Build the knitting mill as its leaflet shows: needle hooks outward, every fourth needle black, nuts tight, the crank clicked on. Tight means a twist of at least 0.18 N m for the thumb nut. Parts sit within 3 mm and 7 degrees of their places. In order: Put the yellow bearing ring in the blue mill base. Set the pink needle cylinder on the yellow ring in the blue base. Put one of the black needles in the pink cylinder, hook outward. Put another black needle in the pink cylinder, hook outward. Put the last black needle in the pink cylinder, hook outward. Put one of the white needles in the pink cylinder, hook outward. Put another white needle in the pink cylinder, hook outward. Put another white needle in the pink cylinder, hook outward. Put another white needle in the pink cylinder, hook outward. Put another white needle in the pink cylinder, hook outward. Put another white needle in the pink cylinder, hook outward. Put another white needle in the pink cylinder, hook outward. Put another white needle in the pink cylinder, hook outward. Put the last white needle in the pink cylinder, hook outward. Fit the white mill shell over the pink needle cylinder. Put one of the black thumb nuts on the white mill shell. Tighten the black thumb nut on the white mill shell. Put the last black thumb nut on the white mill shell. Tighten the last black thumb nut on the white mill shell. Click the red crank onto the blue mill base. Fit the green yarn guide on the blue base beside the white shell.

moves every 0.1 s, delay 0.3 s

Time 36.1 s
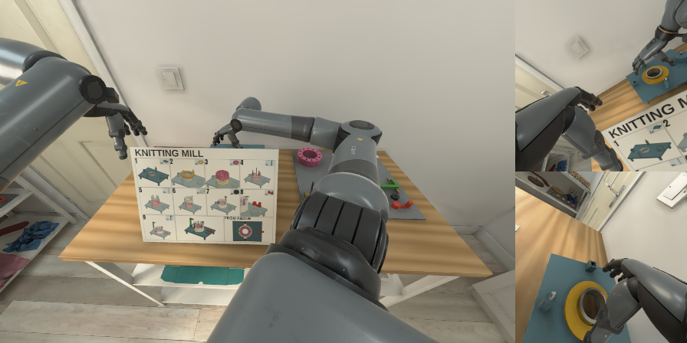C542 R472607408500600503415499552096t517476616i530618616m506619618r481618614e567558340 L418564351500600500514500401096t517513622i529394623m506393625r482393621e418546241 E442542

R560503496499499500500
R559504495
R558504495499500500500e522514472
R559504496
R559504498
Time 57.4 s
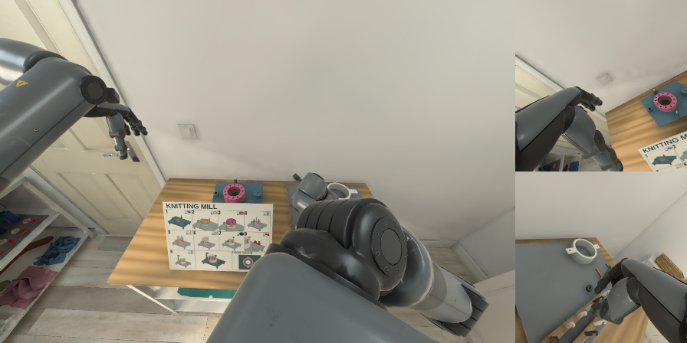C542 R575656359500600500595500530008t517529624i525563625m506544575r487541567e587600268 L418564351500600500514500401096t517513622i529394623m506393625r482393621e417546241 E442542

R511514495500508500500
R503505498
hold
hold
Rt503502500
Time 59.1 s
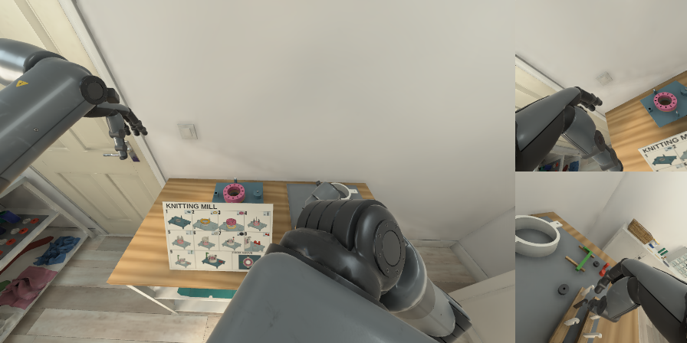C542 R589669355500600500600500498006t525531624i525563625m506544575r487541567e583604267 L418564351500600500514500401096t517513622i529394623m506393625r482393621e417546241 E442542

R499511501500499500500
hold
hold
hold
Rt500504501i500497500
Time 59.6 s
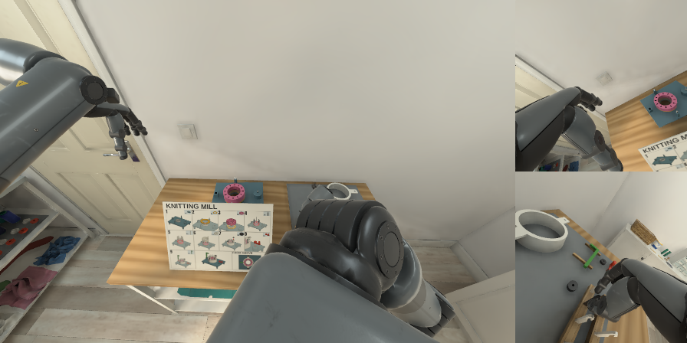C542 R589674356500600500600500499006t525531624i525563625m506544575r487541567e581607270 L418564351500600500514500401096t517513622i529394623m506393625r482393621e417546241 E442542

Rt499505500i499494498
Rt500506500
Rt500506499i499494498
Ri499495498
Ri499495498
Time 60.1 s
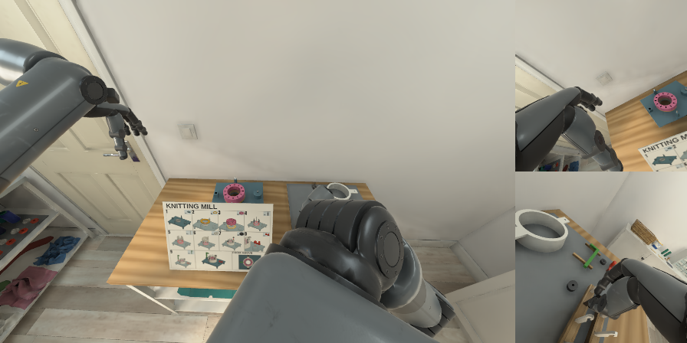C542 R589674356500600500600500499000t524535624i524558624m506544575r487541567e581606270 L418564351500600500514500401096t517513622i529394623m506393625r482393621e417546241 E442542

Rt500504499i499494498
Rt501506499i500494498
Rt501508498
Rt501509498
Rt501507498
Rt500506498
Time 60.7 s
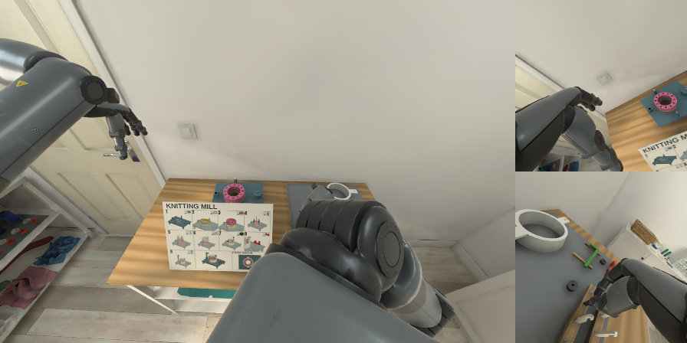C542 R589674356500600500600500499000t524538624i524554623m506544575r487541567e581606270 L418564351500600500514500401096t517513622i529394623m506393625r482393621e417546241 E442542

R500499500
R500496500
R500492499
R500487499e505495499
R500483500
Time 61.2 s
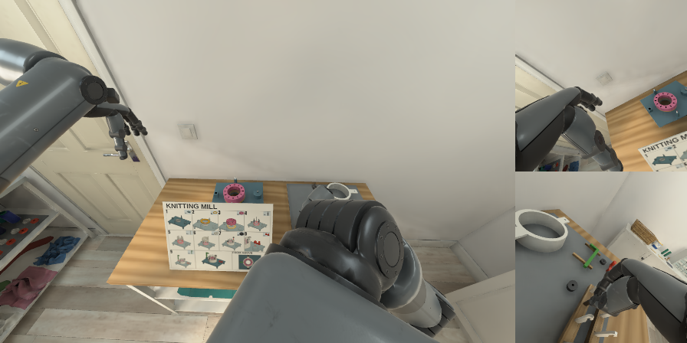C542 R589674356500600500600500499000t524538624i524555623m506544575r487541567e581606270 L418564351500600500514500401096t517513622i529394623m506393625r482393621e417546241 E442542

R500479500
R500477500
R500475500
R498473501
R490465504500496500500e508492504
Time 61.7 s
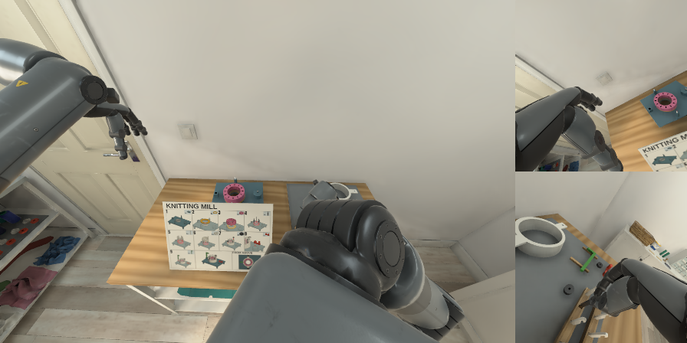C542 R589664356500600500600500499000t524538624i524555623m506544575r487541567e583604269 L418564351500600500514500401096t517513622i529394623m506393625r482393621e417546241 E442542

R479461509500490500500e509491509
R463474516499484500500e506495516
R450491522499478500500e502500523
R444499525500476500500e499502526
R444500525500475501500e498501528
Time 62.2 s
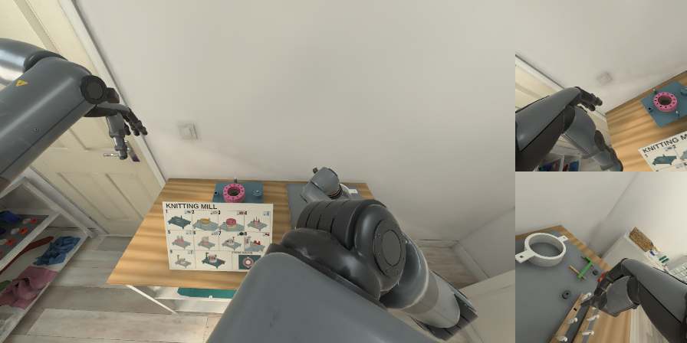C542 R579647360500600500599500513000t524538624i524555623m506544575r487541567e586601272 L418564351500600500514500401096t517513622i529394623m506393625r482393621e417546241 E442542

R444500525500475501500e496501530
R445500524500475501500e494501532
R445500524500476501500e492501533
R445501524500476501500e490500534
R444500525500475501500e488500534
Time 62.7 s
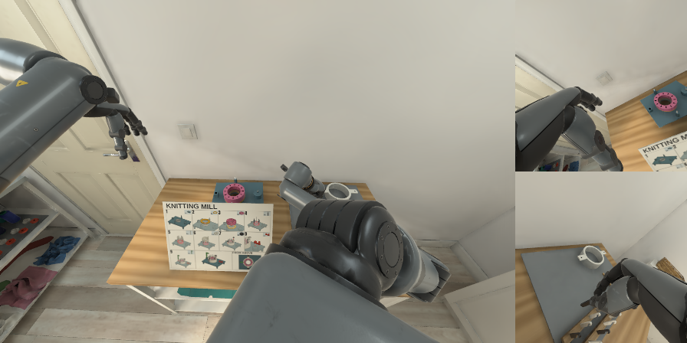C542 R549647373500600499583500556000t524538624i524555623m506544575r487541567e585602288 L418564351500600500514500401096t517513622i529394623m506393625r482393621e417546241 E442542

R444500525500475501500e485499534
R444500525500475501500e483499534
R444500524500475501500e481498533
R444500524500475501500e479497532
R445500525500476501500e476496531
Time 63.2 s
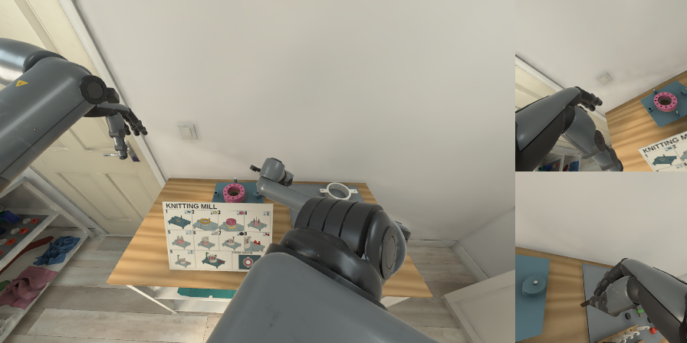C542 R519647386500600499549501587000t524538624i524555623m506544575r487541567e577601307 L418564351500600500514500401096t517513622i529394623m506393625r482393621e417546241 E442542

R446500524500476501500e475496529
R450501522500478501500e475497525
R465508515500484501500e481500516
R481513508500491501500e489502506
R493510503
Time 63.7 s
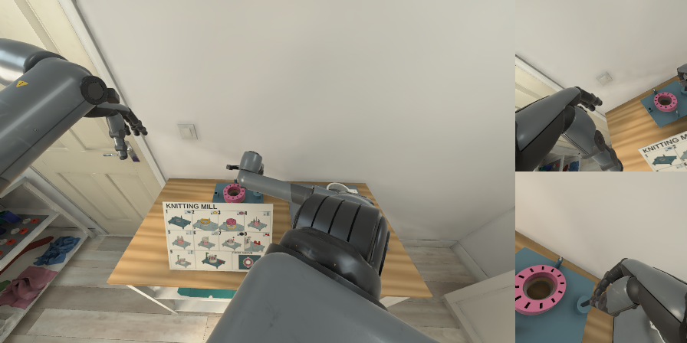C542 R492648398501600499510501599000t524538624i524555623m506544575r487541567e564599324 L418564351500600500514500401096t517513622i529394623m506393625r482393621e417546241 E442542

hold
hold
hold
hold
hold
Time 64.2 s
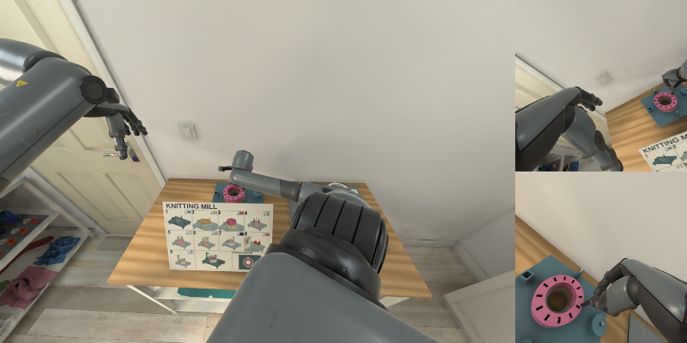C542 R485651401501600499499501600000t524538624i524555623m506544575r487541567e560600326 L418564351500600500514500401096t517513622i529394623m506393625r482393621e417546241 E442542

hold
hold
R499500500499500500500
R496501500497499500500
R494500501495498499500
R495501501496499499500
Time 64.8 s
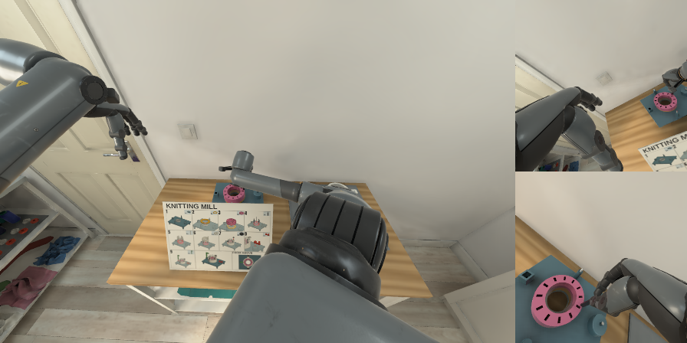C542 R485651401500600498499502600000t524538624i524555623m506544575r487541567e560600326 L418564351500600500514500401096t517513622i529394623m506393625r482393621e417546241 E442542

R498502500
R500503499
hold
R500501500
R500501500
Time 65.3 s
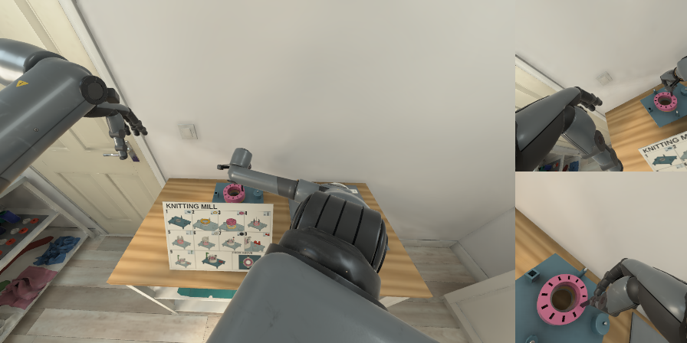C542 R483652401501600493497507600000t524538624i524555623m506544575r487541567e558600327 L418565351500600500514500401096t517513622i529394623m506393625r482393621e418546241 E442542

R500502500
R500502500
R500503500
R500504500
R500505499
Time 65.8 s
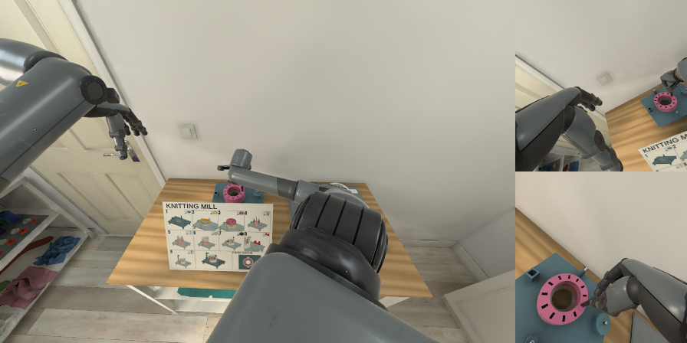C542 R483653401501600493497507600000t524538624i524555623m506544575r487541567e558600327 L418564351500600500514500401096t517513622i529394623m506393625r482393621e417546241 E442542

R500505499
R500506500
R500506500
R500505500
R500505500
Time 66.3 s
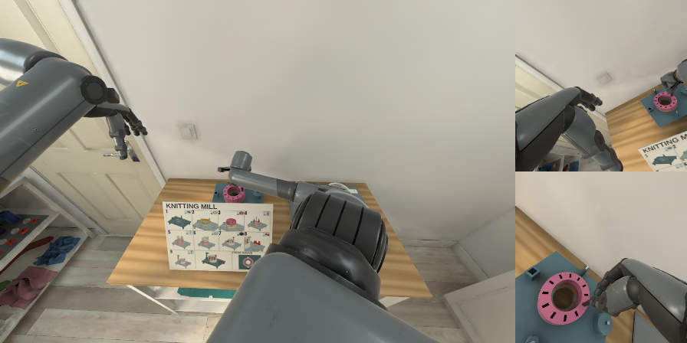C542 R483656401501600493497507600000t524538624i524555623m506544575r487541567e557601327 L418564351500600500514500401096t517513622i529394623m506393625r482393621e417546241 E442542

R500506500
R500506499
R500505499
R500505500
R500505500
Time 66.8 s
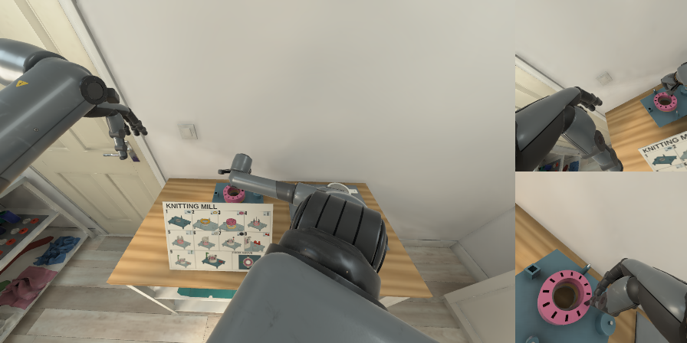C542 R483659402501600493497507600000t524538624i524555623m506544575r487541567e556602326 L418564351500600500514500401096t517513622i529394623m506393625r482393621e417546241 E442542

R500504500
hold
R500500499
hold
R500500500
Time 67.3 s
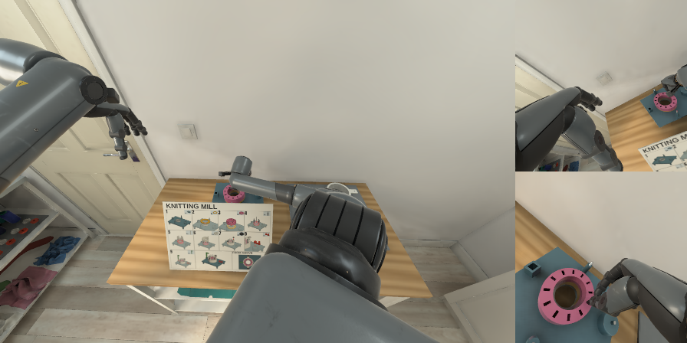C542 R483661402501600493497507600000t524538624i524555623m506544575r487541567e556603326 L418564351500600500514500401096t517513622i529394623m506393625r482393621e417546241 E442542

hold
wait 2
Rt500496500i500503500
Rt501496500
Rt501496499
Rt501498500i500503500
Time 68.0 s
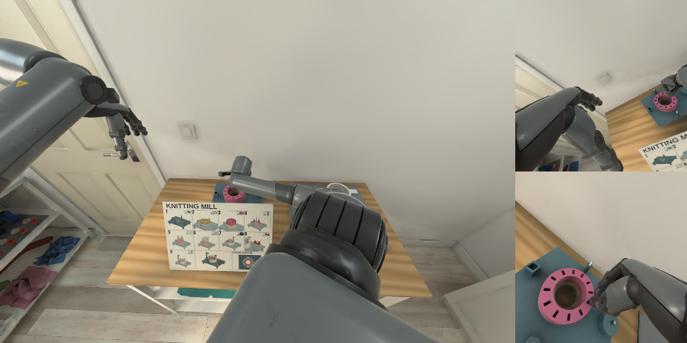C542 R483661401501600493497507600000t524538624i524555623m506544575r487541567e556603326 L418564351500600500514500401096t517513622i529394623m506393625r482393621e417546241 E442542

Ri500502501
Rt499500501i500500501
Rt499501500i500498500
Ri500499500
Ri500500501
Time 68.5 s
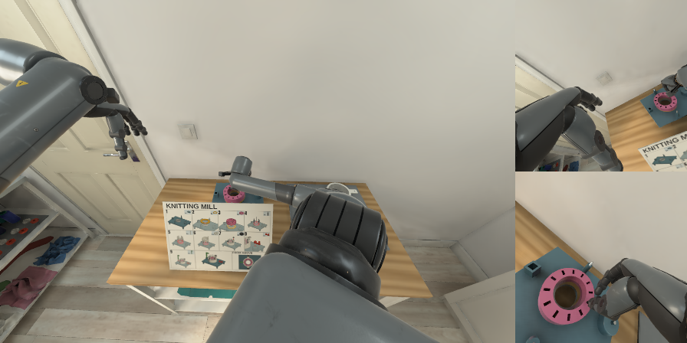C542 R483661401501600493497507600001t525534624i525559623m506544575r487541567e556603326 L418564351500600500514500401096t517513622i529394623m506393625r482393621e417546241 E442542

Ri500500501
Ri500501501
hold
R500499500
R500494500
R500487500
R500483499
R501481499500499500500
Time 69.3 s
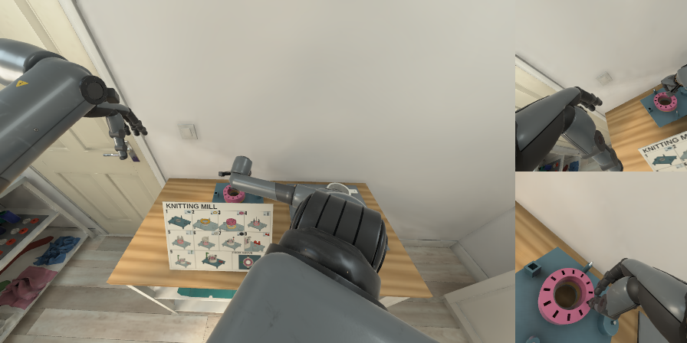C542 R483660401501600493497507600000t524535624i525559625m506544575r487541567e556603326 L418564351500600500514500401096t517513622i529394623m506393625r482393621e417546241 E442542

R505481500500494500500
R511481501500486500500
R521483500500475500500
R530484500500465500500
R536486497500460500500
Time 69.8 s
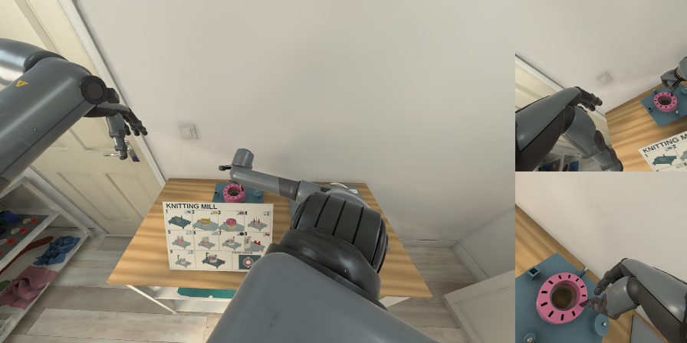C542 R485651402502600493487507599000t524535624i525559625m506544575r487541567e562598327 L418564351500600500514500401096t517513622i529394623m506393625r482393621e418546241 E442542

R540488494500460501500
R545494485500461501500
R549502476501463502500
R551510469501469502500
R551516465500475502500
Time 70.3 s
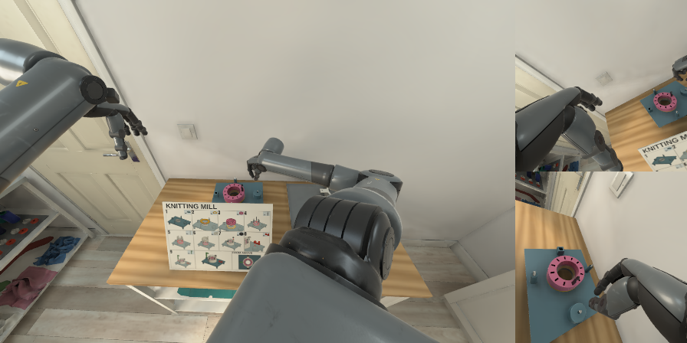C542 R505645398505600497426506567000t524535624i525559625m506544575r487541567e582579321 L418564351500600500514500401096t517513622i529394623m506393625r482393621e417546241 E442542

R549521462499480501500
R547524461499483501500
R546525461499485501500e511515460
R545524461499486501500e505525456
R544525460499486501500e501524459
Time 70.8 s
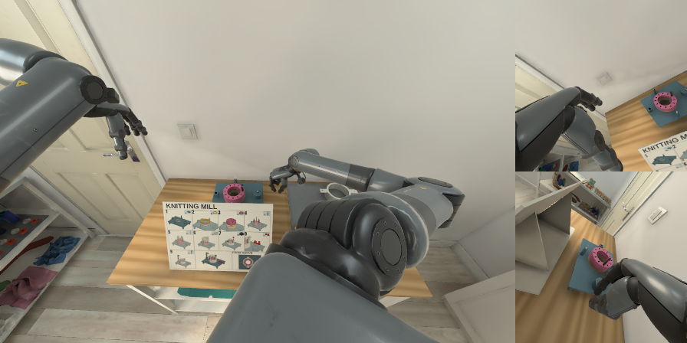C542 R534654378502600500403502525000t524535624i525559625m506544575r487541567e595575303 L418564351500600500514500401096t517513622i529394623m506393625r482393621e417546241 E442542

R541524462499487501500e499519466
R530522472499490501500e496518476
R518520484499494500500e495514488
R507512493
hold
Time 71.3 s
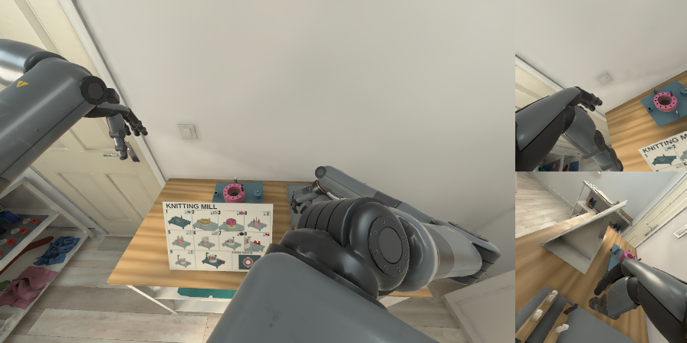C542 R553666361500600501400499503000t524535624i525559625m506544575r487541567e596586284 L418564351500600500514500401096t517513622i529394623m506393625r482393621e417546241 E442542

R500501499
hold
hold
hold
Rt500496500i500503500
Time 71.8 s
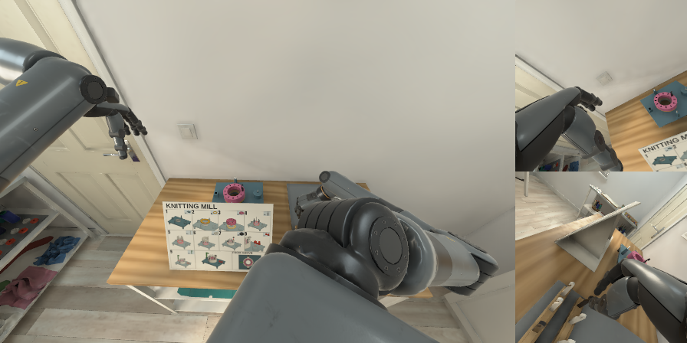C542 R555668360500600500400500502000t524535624i525559625m506544575r487541567e595588283 L418564351500600500514500401096t517513622i529394623m506393625r482393621e417546241 E442542

hold
hold
Ri500502500
hold
hold
hold
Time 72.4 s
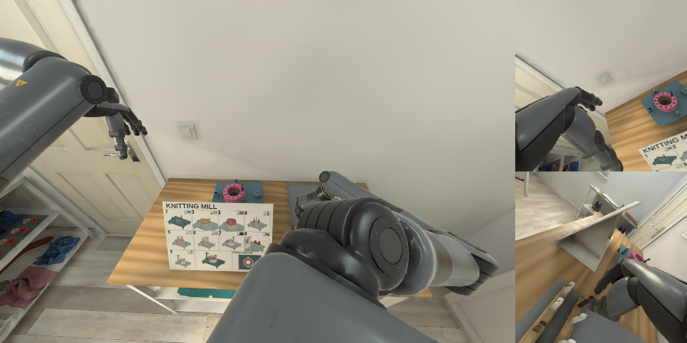C542 R555668360500600500400500502005t524531624i525562625m506544575r487541567e595588283 L418564351500600500514500401096t517513622i529394623m506393625r482393621e417546241 E442542

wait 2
R499504499500499500500
R497509497
R498512498
R499511499
R500506500
hold
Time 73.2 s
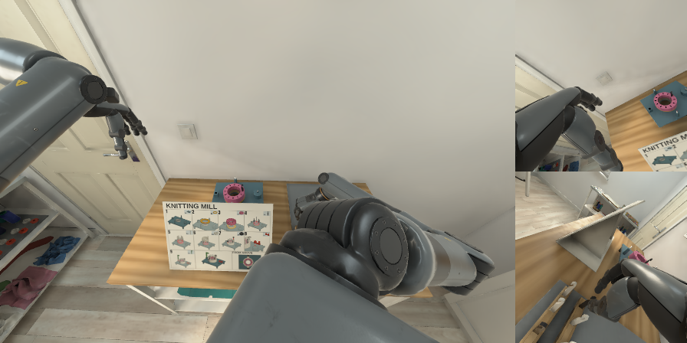C542 R554672359500600500400500502006t524531624i525563625m506544575r487541567e594589283 L418564351500600500514500401096t517513622i529394623m506393625r482393621e417546241 E442542

hold
hold
Rt500505500i500494498
hold
Rt500505500
Rt500505500i499496499
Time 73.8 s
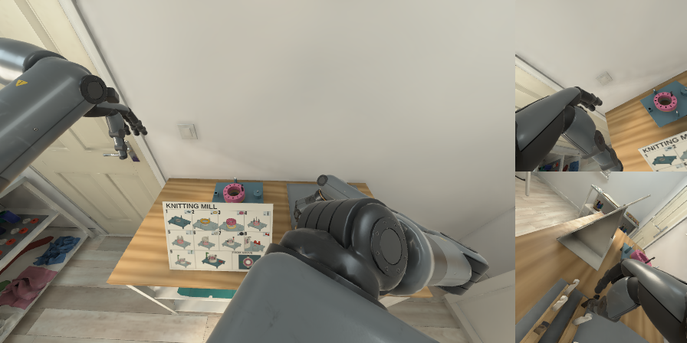C542 R554673359500600500400500502004t524532624i525562624m506544575r487541567e594590283 L418564351500600500514500401096t517513622i529394623m506393625r482393621e417546241 E442542

hold
Ri499496499
Rt501503499
Rt501504498i500496499
Ri500496499
Rt501506498i500495498
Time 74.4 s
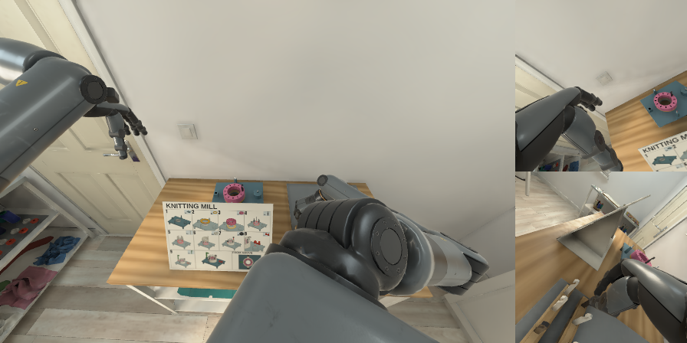C542 R554673359500600500400500502000t524538624i524555623m506544575r487541567e594590283 L418564351500600500514500401096t517513622i529394623m506393625r482393621e417546241 E442542

Rt500507498i499494498
Rt500508498
hold
R500496500
R500492500
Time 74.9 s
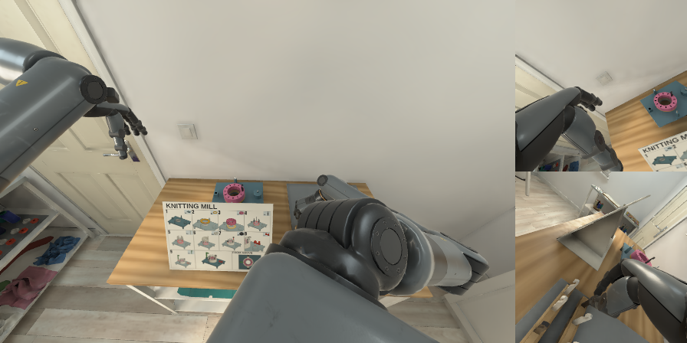C542 R554673359500600500400500502000t525538624i524555623m506544575r487541567e594590283 L418564351500600500514500401096t517513622i529394623m506393625r482393621e417546241 E442542

R500487500
R500483500
R500480499e501498494
R498478500500501501500e498505491
R493479505500505501500e494511491
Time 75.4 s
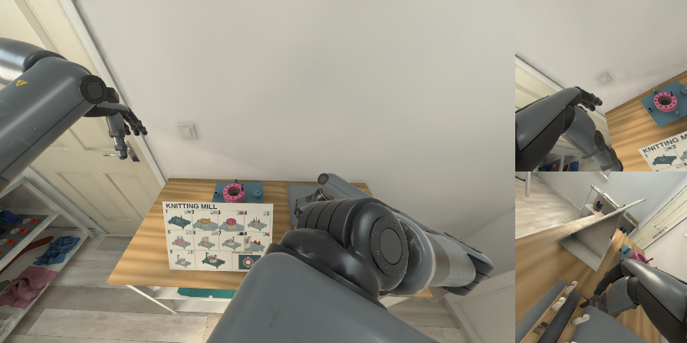C542 R554669359500600500400500502000t524539624i524555623m506544575r487541567e595588282 L418564351500600500514500401096t517513622i529394623m506393625r482393621e417546241 E442542

R486481511500512500500e492515492
R474483521500524499500e491515496
R463483530499535500500
R457482535500539500500
R455482536500540500500e481525511
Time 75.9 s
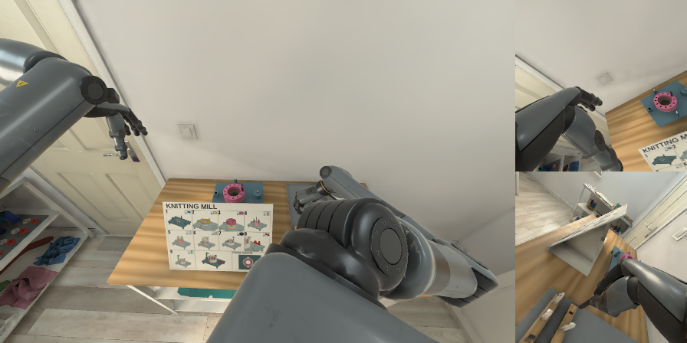C542 R550658363500600500401500515000t524539624i524555623m506544575r487541567e592593278 L418564351500600500514500401096t517513622i529394623m506393625r482393621e417546241 E442542

R453481536501541500500e470534516
R453481537501542500500e460538522
R453481537501542500500e451537530
R454482536501542499500
R453484535501541499500
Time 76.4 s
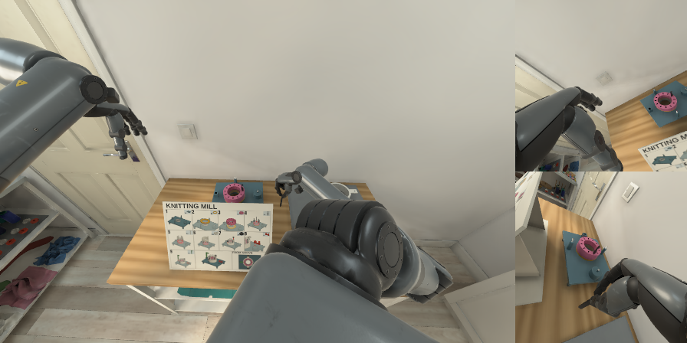C542 R526649381500600499437501577000t524539624i524555623m506544575r487541567e579607286 L418564351500600500514500401096t517513622i529394623m506393625r482393621e417546241 E442542

R452486534501541499500
R451489531500541499500
R449492528500541499500
R446500522500541499500
R443507517501541499500
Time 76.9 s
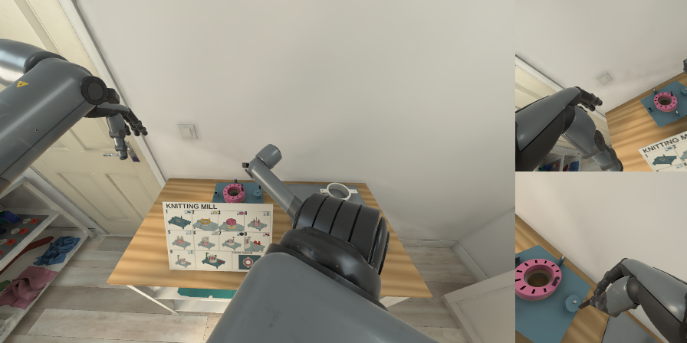C542 R502640400499600499509501600000t524539624i524555623m506544575r487541567e545619308 L418565351500600500514500401096t517513622i529394623m506393625r482393621e417546241 E442542

R443514510501538499500
R447518505500534499500
R463521501500524499500
R480520500501513500500
R494514499501505500500
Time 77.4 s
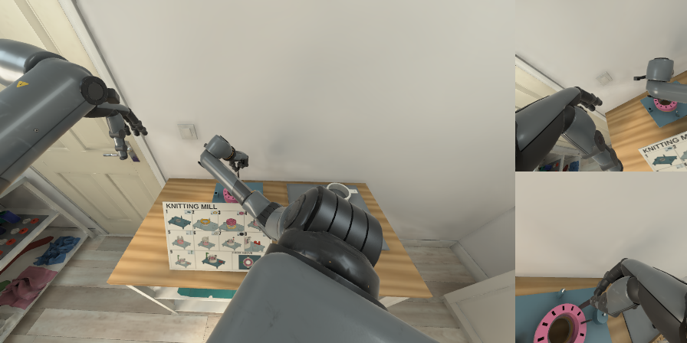C542 R470645410499600499578501563000t524539624i524555623m506544575r487541567e505609322 L418565351500600500514500401096t517513622i529394623m506393625r482393621e418546241 E442542

hold
R501500500500500501500
hold
R499500500500500500500
hold
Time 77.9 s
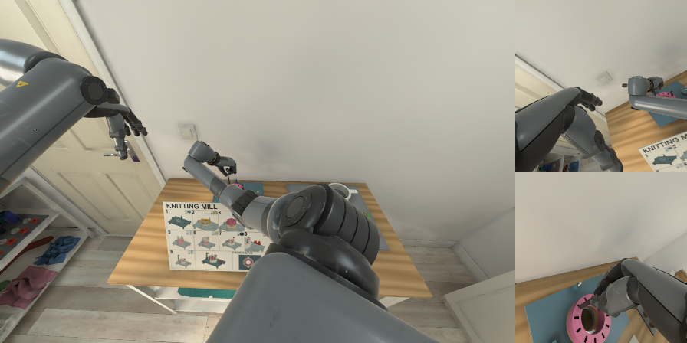C542 R464650410499600500585500553000t524539624i524555623m506544575r487541567e497605324 L418564351500600500514500401096t517513622i529394623m506393625r482393621e417546241 E442542

hold
hold
hold
R499500501500501498500
R498501503499502496500
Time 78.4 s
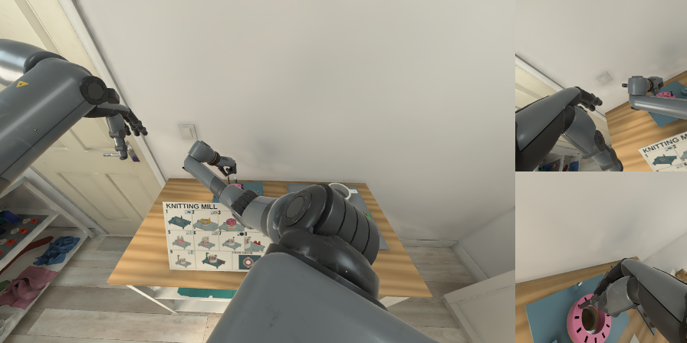C542 R465650410500600500585500553000t524539624i524555623m506544575r487541567e497605324 L418565351500600500514500401096t517513622i529394623m506393625r482393621e417546241 E442542

R498501502499502497500
R499503501
R501503500
hold
R501501499
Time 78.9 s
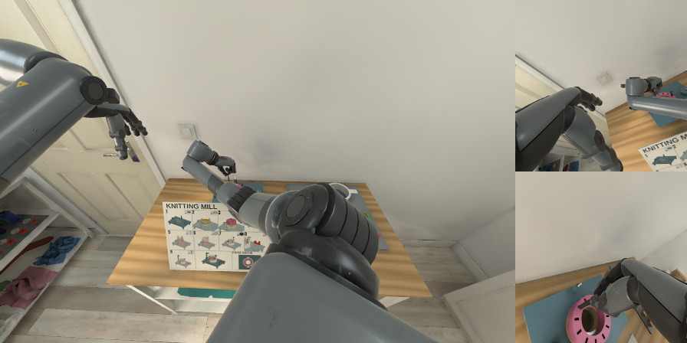C542 R464651410503600499586498551000t524539624i524555623m506544575r487541567e495602325 L418565351500600500514500401096t517513622i529394623m506393625r482393621e418546241 E442542

R500502499
R499502500
R499502500
R500503500
R501505499
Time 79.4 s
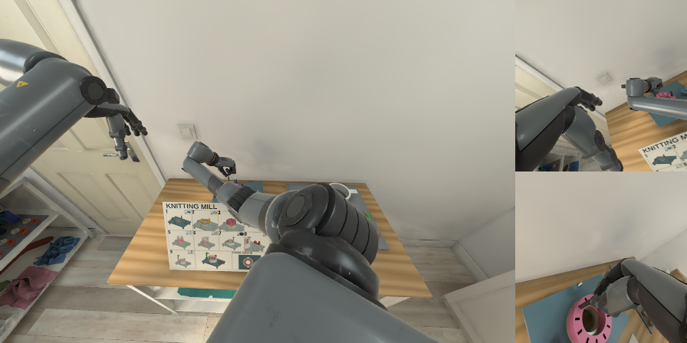C542 R464652410503600499586498551000t524539624i524555623m506544575r487541567e494602325 L418565351500600500514500401096t517513622i529394623m506393625r482393621e417546241 E442542

R501505499
R500505500
R500506500
R500506500
R500506500
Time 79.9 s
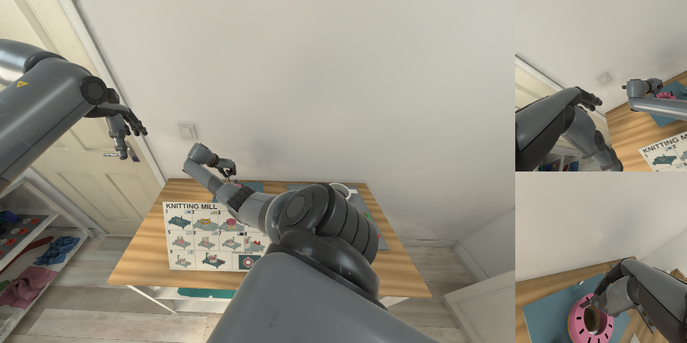C542 R464655410503600499586498551000t524539624i524555623m506544575r487541567e494602325 L418565351500600500514500401096t517513622i529394623m506393625r482393621e417546241 E442542

R500505500
R500505500
R500505499
R499505499
R500505500
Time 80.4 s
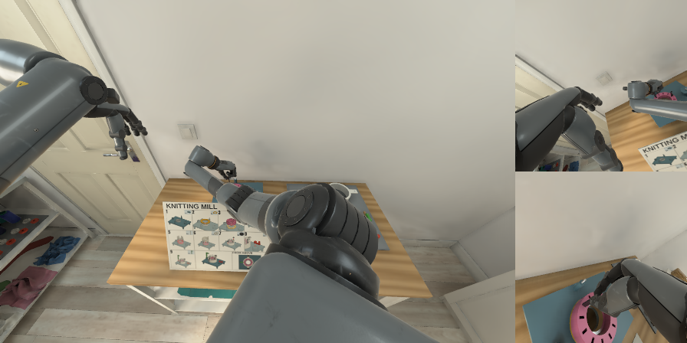C542 R464658411503600499586498551000t524539624i524555623m506544575r487541567e494601325 L418565351500600500514500401096t517513622i529394623m506393625r482393621e417546241 E442542

R500505500
hold
hold
hold
hold
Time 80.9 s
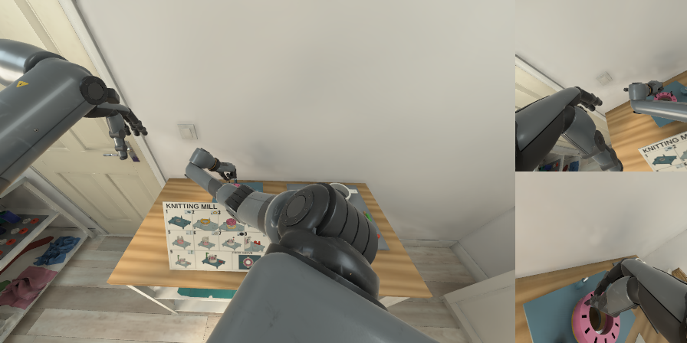C542 R464660411503600499586498551000t524539624i524555623m506544575r487541567e493601325 L418565351500600500514500401096t517513622i529394623m506393625r482393621e417546241 E442542

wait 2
R500500500
hold
Rt500493501i500503500
Rt501494500
Rt502494500
Rt500497500i500503500
Rt499500501i500502501
Rt499502500i500500501
Ri500498500
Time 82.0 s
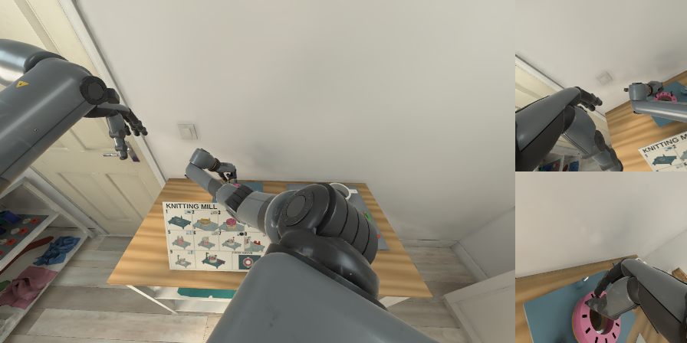C542 R464661411503600499586498551001t525533624i525558623m506544575r487541567e493601325 L418565351500600500514500401096t517513622i529394623m506393625r482393621e417546241 E442542

Ri500499500
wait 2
R500494500
R500487500
R500483500
R501481499
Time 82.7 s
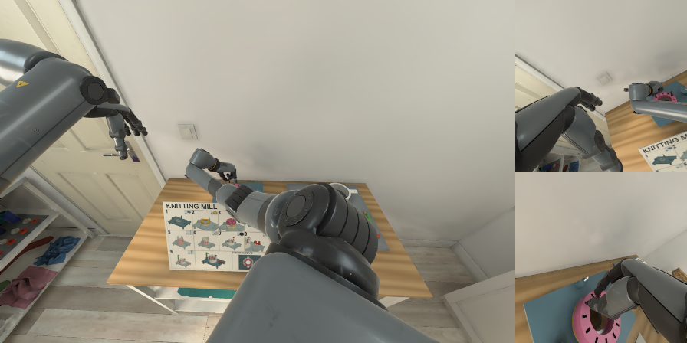C542 R464659411503600499586498551000t524535624i525558624m506544575r487541567e493601325 L418565351500600500514500401096t517513622i529394623m506393625r482393621e417546241 E442542

R507480497500496500500
R515481494500490500500
R527483489500482500500e532533478
R539482485500476500500e537537468
R550480483500472500500e548534466
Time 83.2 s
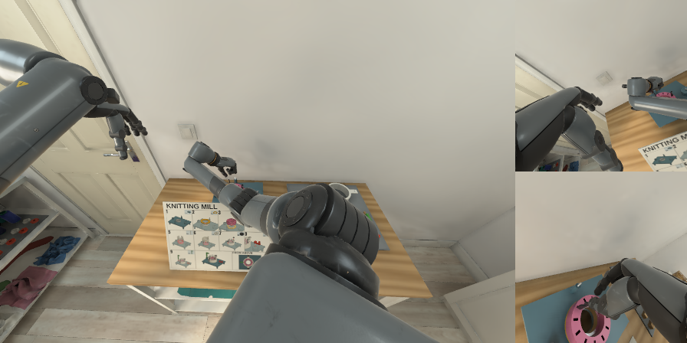C542 R467650409503600499582498557000t524535624i525558624m506544575r487541567e500606323 L418565351500600500514500401096t517513622i529394623m506393625r482393621e418546241 E442542

R554478481500469500500
R555478480500467500500
R554478480500467500500
R554481479500466500500
R554485477499465500500e563498469
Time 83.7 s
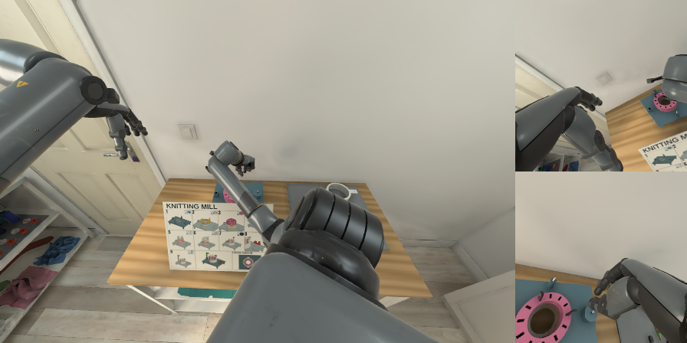C542 R493639400502600501542498591000t524535624i525558624m506544575r487541567e527623306 L418565351500600500514500401096t517513622i529394623m506393625r482393621e417546241 E442542

R554492474499464500500
R554498471499464500500
R552506469499464500500
R550512468499465501500
R547519467499466501500
